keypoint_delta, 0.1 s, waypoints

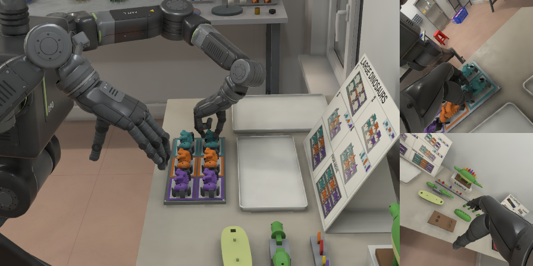R -137 493 890, 0 100 0, 99 0 -12, 96, tips 15 -12 123, 21 106 124, 4 106 125, -13 107 122, -28 104 102. L -4 772 1497, -2 100 3, 97 3 -22, 8, tips 15 -31 124, 15 -64 125, 7 -44 71, -10 -41 63, -21 -39 57. Base. Camera 827, -2 46 89, 100 4 0

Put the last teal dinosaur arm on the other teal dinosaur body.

R500500501501500499501500498 L500500500493500502508501498t500497499i500503499m500500500r500501501l500500501 B500500500
